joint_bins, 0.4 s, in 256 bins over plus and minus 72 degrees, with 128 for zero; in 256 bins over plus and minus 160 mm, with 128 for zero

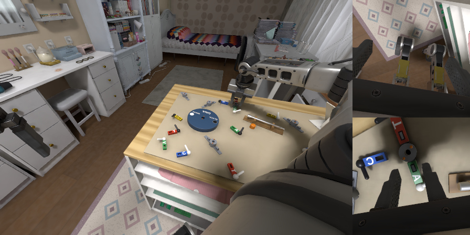R joints 93 86 -104 79 -101 72 62, 392 -620 56, 11 -23 -97, -91 -41 0, 33. L joints 110 42 -90 112 -71 97 -108, 377 142 229, 0 0 -100, 0 -100 0, 110. Torso joints 351. Base. Head -34 41. Camera 109 -48 442, 62 -43 -66, -57 -82 0

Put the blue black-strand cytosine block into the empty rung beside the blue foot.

135 109 118 99 144 140 168 77 128 128 128 128 128 128 128 255 128 128 128 128 128 128
